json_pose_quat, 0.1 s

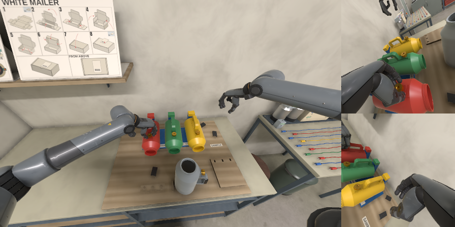R 590 -345 335, 0 1 -100, 91 42 0, 32, tips 17 23 124, 26 71 124, 6 71 125, -13 40 67. L 556 75 197, -1 0 -100, -53 85 0, 22, tips 17 -27 123, 25 -66 124, 6 -65 125, -13 -40 66. Base. Head -5 41. Camera 133 -7 723, 75 -6 -66, -9 -100 0
{"right": {"position": [0.590, -0.345, 0.335], "rotation": [0.002, -0.538, -0.843, -0.002], "gripper": 0.032, "thumb": [0.017, 0.023, 0.124], "index": [0.026, 0.071, 0.124], "middle": [0.006, 0.071, 0.125], "ring": [-0.013, 0.040, 0.067]}, "left": {"position": [0.556, 0.075, 0.197], "rotation": [0.002, 0.277, -0.961, -0.001], "gripper": 0.022, "thumb": [0.017, -0.027, 0.123], "index": [0.025, -0.066, 0.124], "middle": [0.006, -0.065, 0.125], "ring": [-0.013, -0.040, 0.066]}, "base": [0.000, 0.000, 0.000], "head": [-0.086, 0.721]}

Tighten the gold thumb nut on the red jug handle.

{"right": {"thumb": [0.018, 0.022, 0.123]}, "left": {"position": [0.557, 0.076, 0.196], "rotation": [0.001, 0.149, -0.989, -0.006], "gripper": 0.021, "thumb": [0.017, -0.026, 0.123], "index": [0.025, -0.063, 0.124], "middle": [0.006, -0.066, 0.124]}, "head": [-0.085, 0.721]}
